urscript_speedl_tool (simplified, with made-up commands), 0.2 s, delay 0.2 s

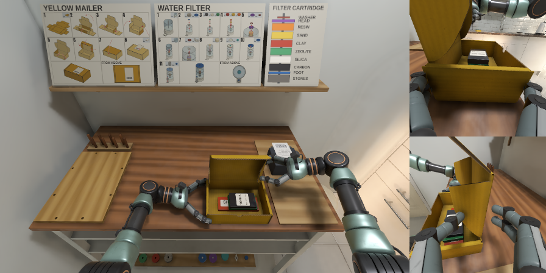R 222 558 434, -92 36 17, 15 -8 99, 48, tips 0 -33 145, 12 33 146, -12 32 146. L 17 661 372, 98 19 -2, -2 0 -100, 126, tips 0 83 140, 12 -82 140, -12 -82 141. Base. Head 0 41. Camera 1563, 0 66 75, 100 0 0

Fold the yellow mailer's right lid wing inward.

right: speedl(in_tool([0.007, 0.007, 0.024, 0.00, 0.05, -0.03]), a=5)
right: rq_move(197)
right: set_thumb([0.000, -0.015, 0.010])
right: set_index([0.000, 0.009, 0.006])
right: set_middle([0.000, 0.009, 0.006])
left: speedl(in_tool([0.000, 0.000, 0.000, 0.00, 0.00, 0.00]), a=5)
left: rq_move(0)
left: set_thumb([0.000, 0.000, 0.000])
left: set_index([0.000, 0.000, 0.000])
left: set_middle([0.000, 0.000, 0.000])
set_base([0.000, 0.000, 0.00])
set_head([0.00, 0.00])
